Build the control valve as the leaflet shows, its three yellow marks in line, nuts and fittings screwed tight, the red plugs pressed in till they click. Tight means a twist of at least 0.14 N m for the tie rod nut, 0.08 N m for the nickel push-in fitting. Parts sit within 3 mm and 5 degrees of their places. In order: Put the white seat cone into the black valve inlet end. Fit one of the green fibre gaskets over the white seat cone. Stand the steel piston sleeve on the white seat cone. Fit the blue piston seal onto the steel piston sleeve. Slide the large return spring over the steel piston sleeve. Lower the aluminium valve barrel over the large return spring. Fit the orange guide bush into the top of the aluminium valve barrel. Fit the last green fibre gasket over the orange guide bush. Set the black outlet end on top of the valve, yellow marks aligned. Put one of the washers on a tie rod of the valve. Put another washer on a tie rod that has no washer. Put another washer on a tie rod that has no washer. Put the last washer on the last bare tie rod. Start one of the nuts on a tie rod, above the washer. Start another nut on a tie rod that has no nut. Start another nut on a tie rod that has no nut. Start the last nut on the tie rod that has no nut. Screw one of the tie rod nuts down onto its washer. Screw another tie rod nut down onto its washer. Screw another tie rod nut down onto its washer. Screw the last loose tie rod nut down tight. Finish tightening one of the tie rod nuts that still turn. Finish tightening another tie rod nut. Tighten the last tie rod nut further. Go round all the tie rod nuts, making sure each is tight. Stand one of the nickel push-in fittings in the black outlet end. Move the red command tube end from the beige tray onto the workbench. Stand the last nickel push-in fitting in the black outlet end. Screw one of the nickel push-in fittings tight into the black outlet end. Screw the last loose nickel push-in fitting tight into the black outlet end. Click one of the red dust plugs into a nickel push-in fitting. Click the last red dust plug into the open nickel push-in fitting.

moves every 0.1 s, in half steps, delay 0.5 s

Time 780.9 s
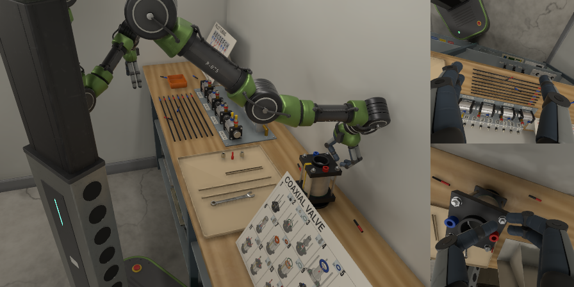C533 R607684495500600500562500421013t500484629i512514630m488515631e532616474 L409662619500600500456500590126t500575645i512426647m488426647e376647539

R497522497
R496520499
R498512499
hold
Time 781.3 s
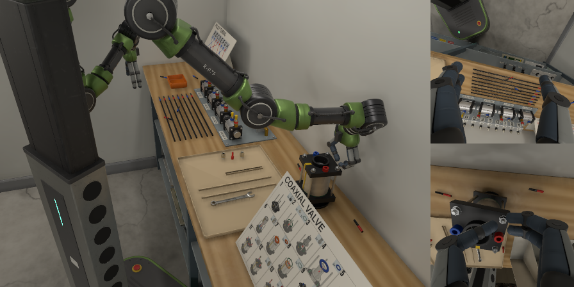C533 R607684494499600500540500408013t500484629i512514630m488515631e529619473 L409662619500600500456500590126t500575645i512426647m488426647e376647539

R498500499500500500500
hold
hold
hold
